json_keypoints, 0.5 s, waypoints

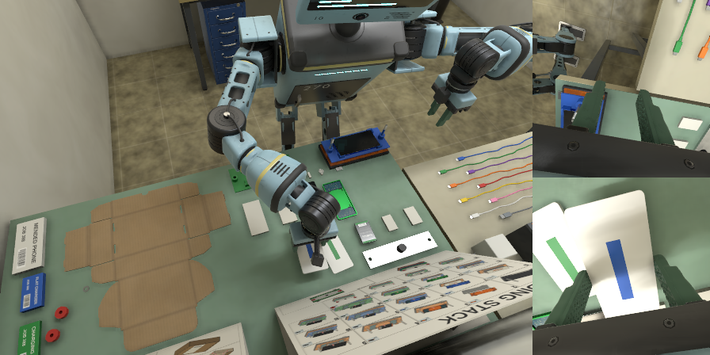R 635 -186 51, 1 1 -100, 7 -100 0, 70. L 338 262 172, 0 0 -100, 99 14 0, 36. Base. Camera 901 -342 867, -52 7 -85, 14 99 0
{"right": {"points": [633.9, -186.2, 170.6, 631.7, -140.5, 50.9, 637.9, -230.7, 50.4]}, "left": {"points": [338.1, 261.8, 291.7, 366.2, 265.6, 171.7, 310.5, 257.9, 171.6]}, "base": [0.0, 0.0, 0.000]}

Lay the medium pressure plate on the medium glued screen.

{"right": {"points": [519.0, -102.8, 213.8, 537.2, -64.4, 93.9, 501.0, -140.9, 93.7]}, "left": {"points": [337.7, 261.9, 291.9, 365.9, 265.8, 172.0, 310.2, 258.1, 171.8]}, "base": [-0.2, -0.2, 0.000]}
